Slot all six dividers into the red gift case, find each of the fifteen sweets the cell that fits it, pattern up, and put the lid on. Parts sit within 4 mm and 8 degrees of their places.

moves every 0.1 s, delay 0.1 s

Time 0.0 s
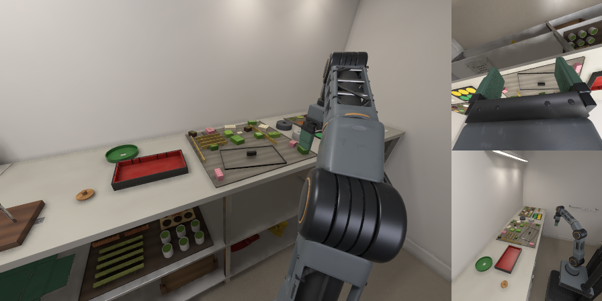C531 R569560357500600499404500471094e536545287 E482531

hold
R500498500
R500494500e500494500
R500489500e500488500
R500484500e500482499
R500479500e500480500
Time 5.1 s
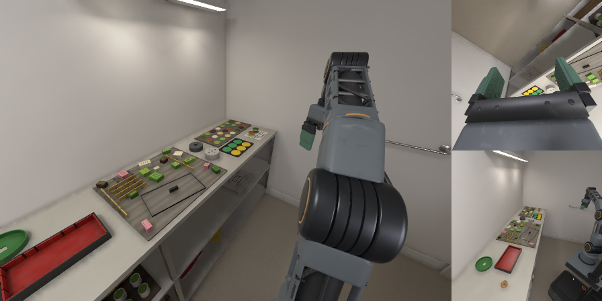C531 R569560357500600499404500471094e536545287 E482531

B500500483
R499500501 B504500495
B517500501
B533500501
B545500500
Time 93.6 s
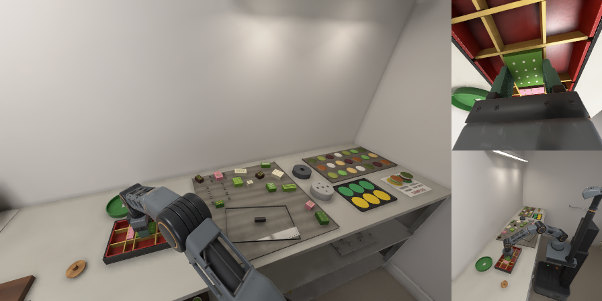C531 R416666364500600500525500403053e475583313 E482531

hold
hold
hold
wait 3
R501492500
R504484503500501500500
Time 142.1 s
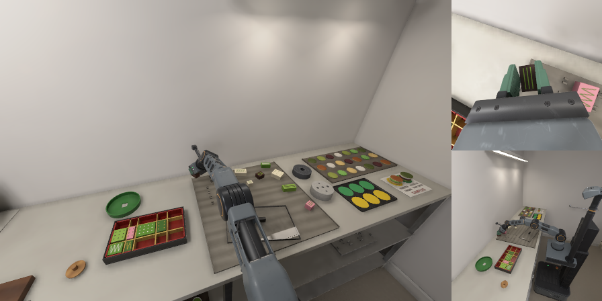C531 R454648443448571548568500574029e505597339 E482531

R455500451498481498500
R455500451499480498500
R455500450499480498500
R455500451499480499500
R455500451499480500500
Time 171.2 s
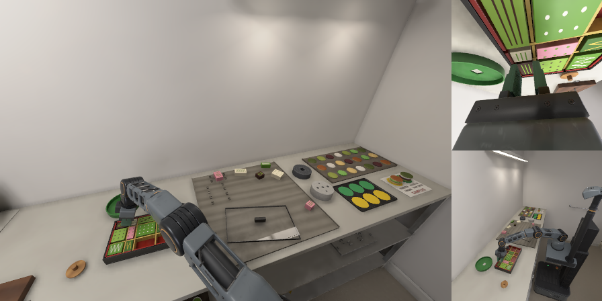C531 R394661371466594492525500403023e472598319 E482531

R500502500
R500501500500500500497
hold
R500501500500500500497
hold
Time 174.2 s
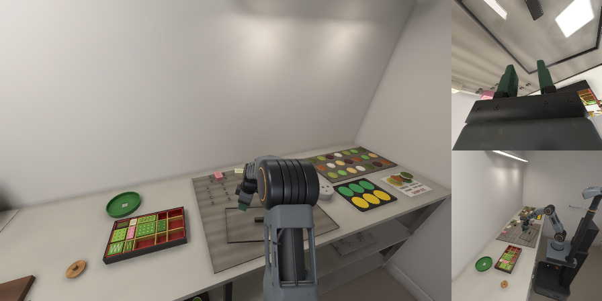C531 R524655385487599505466500406037e529556313 E482531

R567499509498509496500
R567499509499509497500
R567499510499509497500
R567499510498509496505
R567499509498509496500
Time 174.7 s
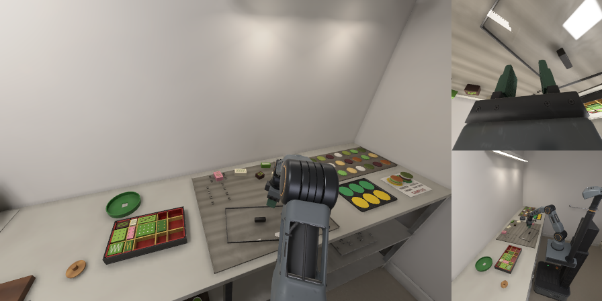C531 R559654388492600504451500413042e542560316 E482531

R566499509498509497500
R566499509498509497500
R564499509498509497504
R557500507499507497500
R546502506499506497500
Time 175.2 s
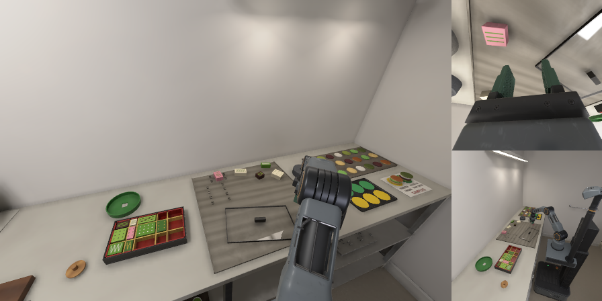C531 R592654392498600501438499421051e556571322 E482531

R531506505
R517509503
R507507501
hold
hold
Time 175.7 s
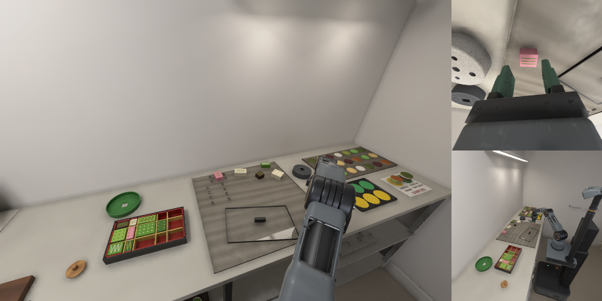C531 R607657393500600500434500425051e563580325 E482531

hold
hold
R499506499500506500500
R499513499500512500500
R498518498500515500500
R498519498500514500497
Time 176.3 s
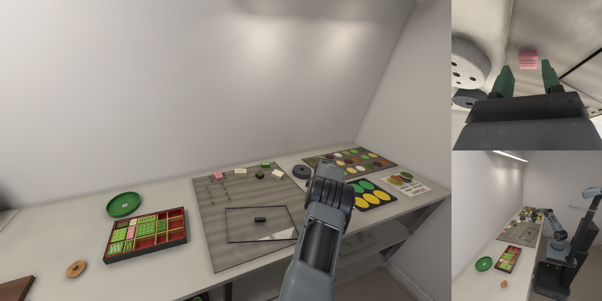C531 R607659393500600500428500430051e563581326 E482531

R499517499500509500500
R500512500500504500496
R500506500500501500497
hold
R500500500500499500497
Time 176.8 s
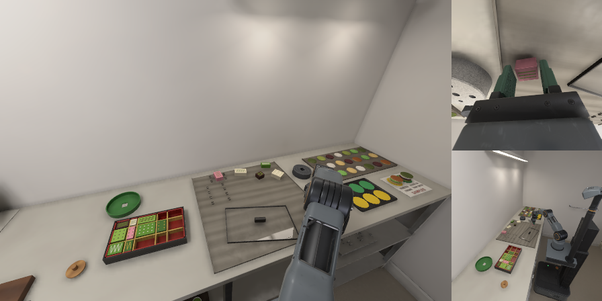C531 R606666392500600500419500441045e564583327 E482531

hold
R500500500500500500497
hold
R500500500500500500497
hold
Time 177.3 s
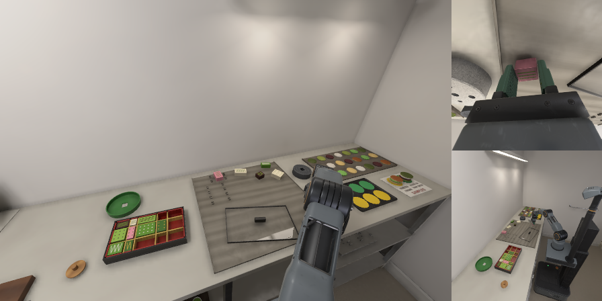C531 R607666392500600500419500441039e564583327 E482531

R500500500500500500497
R500498500
R500491500
R499483500
R492474499
R482472498
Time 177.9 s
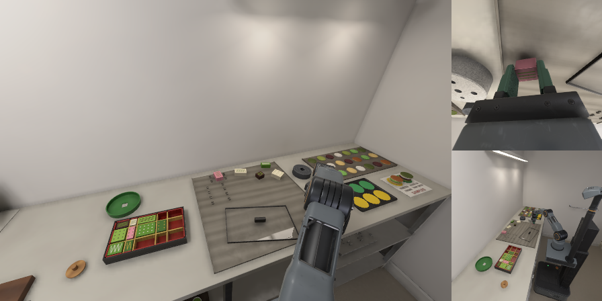C531 R606663392500600500419500441035e564581326 E482531

R464479497500502500500
R447490495500503500500
R436498494500504500500
R434499493500504500500
R434500493500504501500
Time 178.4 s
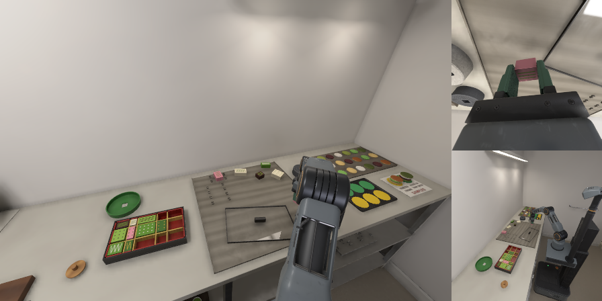C531 R586654391501600500417501444035e552569321 E482531

R434500493500504501500
R434500494500505501500
R434499494500504501500
R434500494500504501500
R434500493500504500500
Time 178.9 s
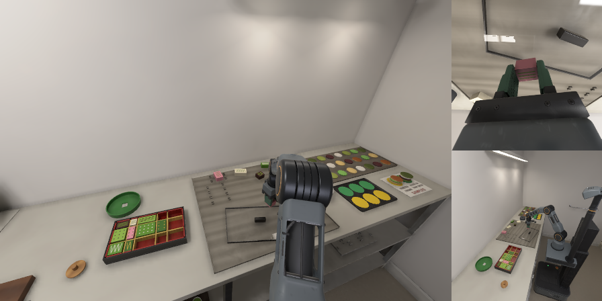C531 R552654389500600500413501450035e537560317 E482531

R434500493499504500500
R434499494500504501500
R434500494500504501500
R434500494500504501500
R433500494500504501500
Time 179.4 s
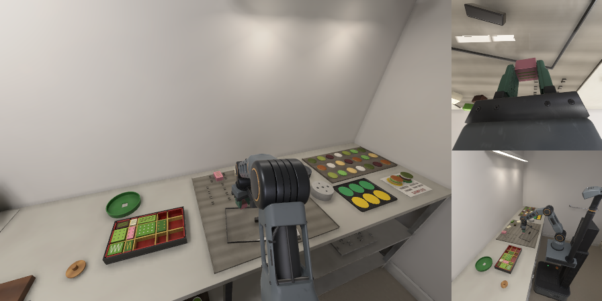C531 R517654386501600501410501457035e523558315 E482531

R433500494500504501500
R434499494500504500500
R434499494500504500500
R434500494500504501500
R434500494500504501500
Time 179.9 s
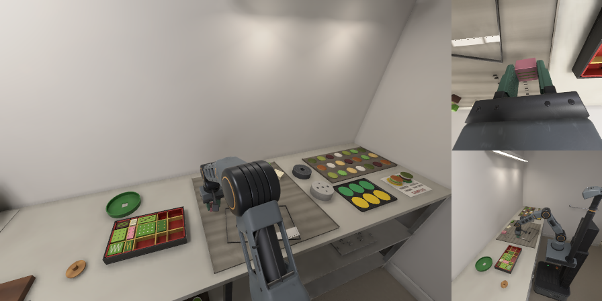C531 R483654384501600501407501464035e509561315 E482531

R434500494499504501500
R434499494500504501500
R434500494500504501500
R436500494500504500500
R445502495500504500500
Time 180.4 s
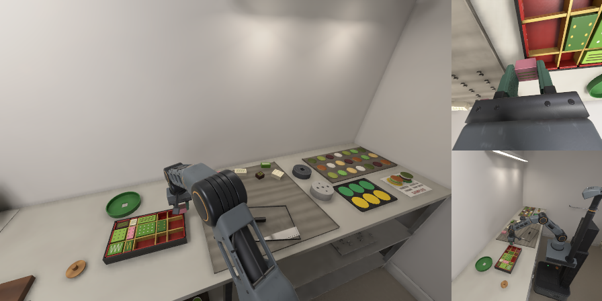C531 R449654381500600500404500471035e493570317 E482531

R456504497
R472508498500501501500
R485511499
R494507500
hold
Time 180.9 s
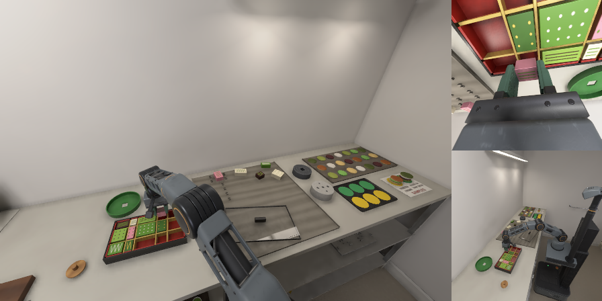C531 R429657380501600500403501475035e482582319 E482531

hold
hold
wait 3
R501504500
R501509500501500500500
R501511499
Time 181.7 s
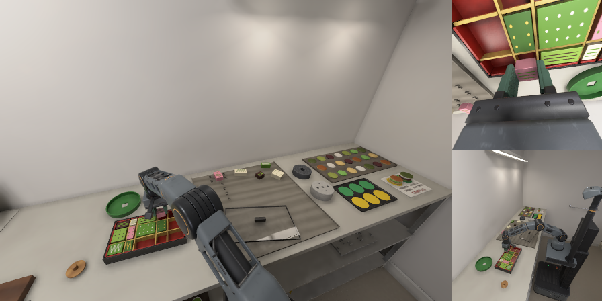C531 R428658380500600500403500475035e482582319 E482531

R500511499
R500510500
R500510501
R500506500
hold
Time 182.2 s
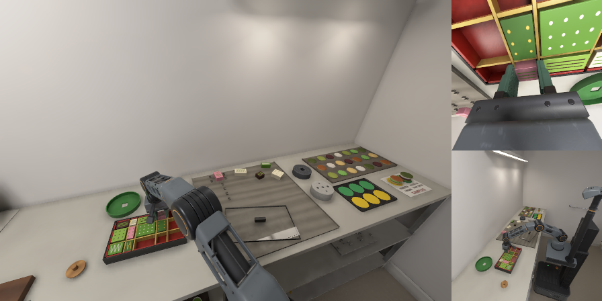C531 R428664380500600501403500475035e481584319 E482531

hold
hold
hold
R500500500500500500506
hold
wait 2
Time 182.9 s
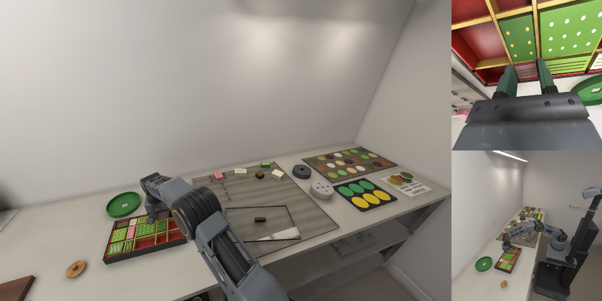C531 R428664380500600501403500475041e481584320 E482531

hold
hold
hold
R502492502
R505485506500502501500
R513484515502513503500
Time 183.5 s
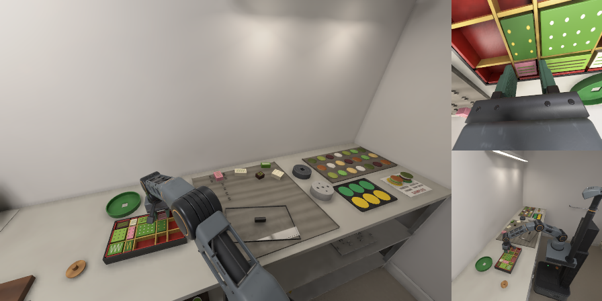C531 R429662380500600501403500475041e481584319 E482531

R521488524503527505500
R527492531505538506500
R529495533505544507500
R530496534505546509500
R531496536505547510500
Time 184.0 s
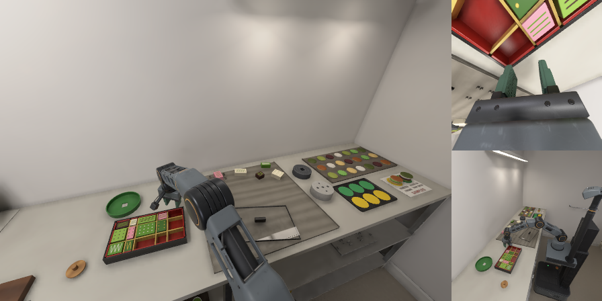C531 R441657394494599511406490531041e489579322 E482531

R533496537505546511500
R533496537504544512500
R533496537504543514500
R532496537503542515500
R532496536503540516500
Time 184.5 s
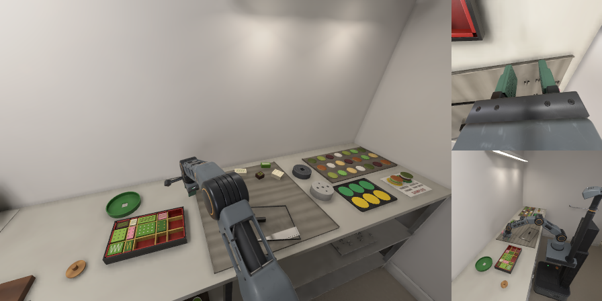C531 R458655412487595527461470587041e498578327 E482531

R532496536502538516500
R531496536502537517500
R531496535501537518503
R530496534501536520500
R529495533500536521509
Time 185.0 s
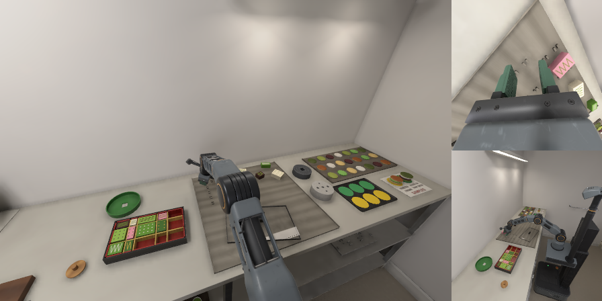C531 R475653430482590541534467588041e507581332 E482531

R528496532499537522500
R527496531498537523506
R525498527499534523500
R521500524501529520500
R515504518502519513500
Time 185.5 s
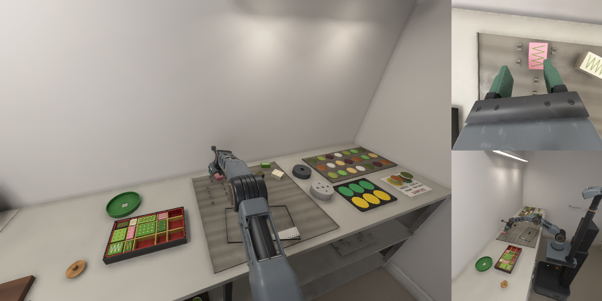C531 R489652445478582553588493548056e514587338 E482531

R510507511501509506500
R505506505
hold
hold
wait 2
R498504504
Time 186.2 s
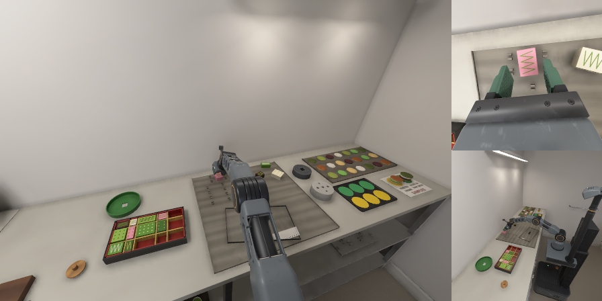C531 R493654450478579557593500536056e516591340 E482531

R496509508
R495513512
R494513513
R495514511
R496514509500500500497
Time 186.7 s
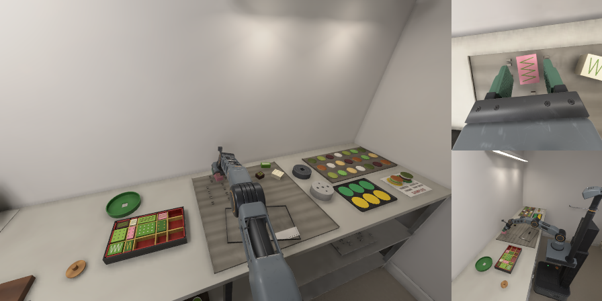C531 R491658454478579557593500536056e515601343 E482531

R498512505
R499510502501500500496
R500505501501500500497
hold
R500500500500500500497
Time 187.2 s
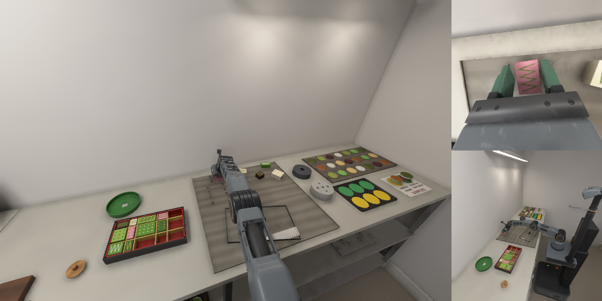C531 R490664456478579558593500536050e514610345 E482531

hold
R500499500500500500497
R500500500
R500500500500500500497
hold
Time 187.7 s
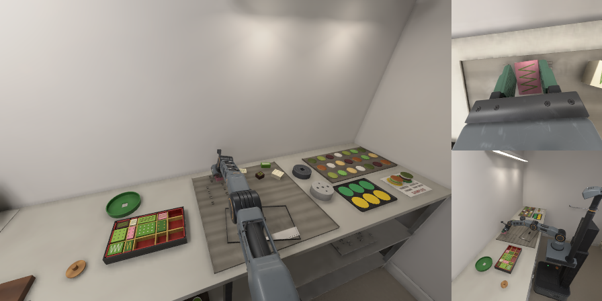C531 R490664456478579558593500536044e514610345 E482531

R500500500500500500497
R500499500
R500492500
R500483499
R498474494
R494472487499497500500
